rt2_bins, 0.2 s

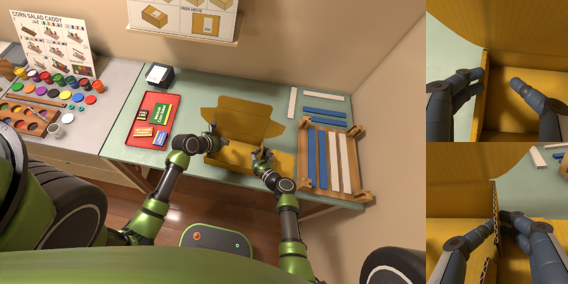R 531 -115 37, 89 8 -45, 8 -100 -3, 0, tips 0 -5 145, 12 9 147, -12 9 145. L 517 92 103, 64 -2 -77, -5 -100 -1, 36, tips 0 27 146, 12 -26 146, -12 -25 145. Base. Camera 91 14 891, 45 10 -89, 21 -98 0

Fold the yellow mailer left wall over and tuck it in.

0 128 128 128 128 128 128 255 128 125 130 128 130 129 128 129 129 128 128 125 128 128 128 182 128 128 128 128 127 128 128 128 128 128 128 128
